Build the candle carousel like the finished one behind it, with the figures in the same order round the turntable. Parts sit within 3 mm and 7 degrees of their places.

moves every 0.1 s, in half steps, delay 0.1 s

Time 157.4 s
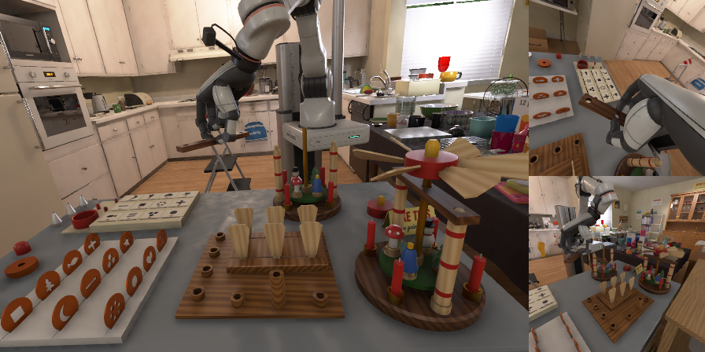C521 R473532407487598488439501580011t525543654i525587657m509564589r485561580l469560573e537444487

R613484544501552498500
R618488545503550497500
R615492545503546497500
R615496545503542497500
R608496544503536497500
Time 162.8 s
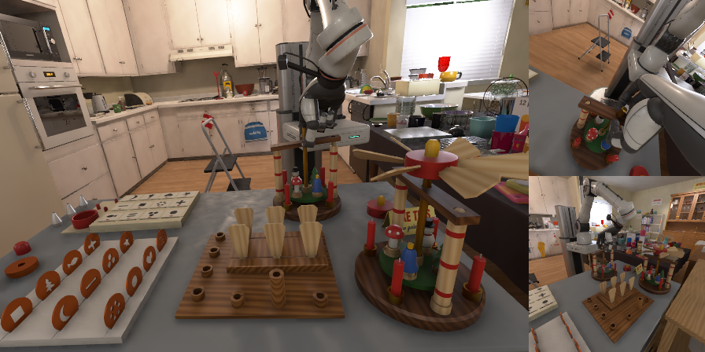C521 R524547426482598502502498600012t524543654i525587656m509564591r486561581l469559573e548443486

Rt501505499i500495499
Rm500500499r500500499
Rl500500499
Ri501495498
hold
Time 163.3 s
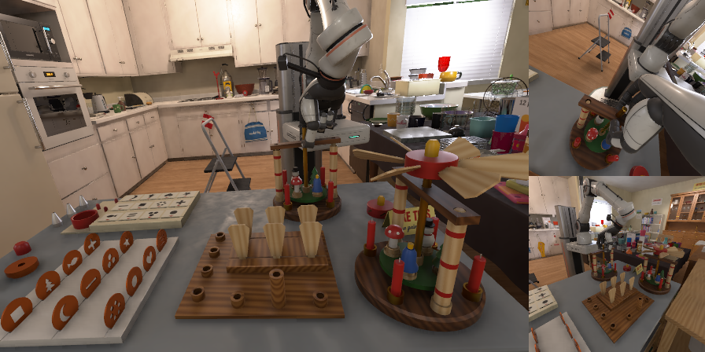C521 R524547426482598502502498600012t525542655i525587657m509564590r486561580l469559572e548443486

Ri501496498m500500499
R499494502t501504499m500500501l501500501
R499490502r500500501
R499488502
R500486503
R502490501502500501500
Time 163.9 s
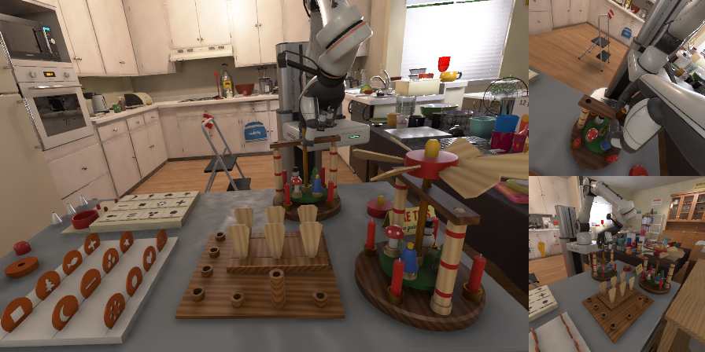C521 R524545426482598502502499600012t525542655i525587657m509564591r486561581l469559573e548442486

R500494500503500503500
R500498500506500505500
R502498501506500505500
R502502501
R499506502502500501500
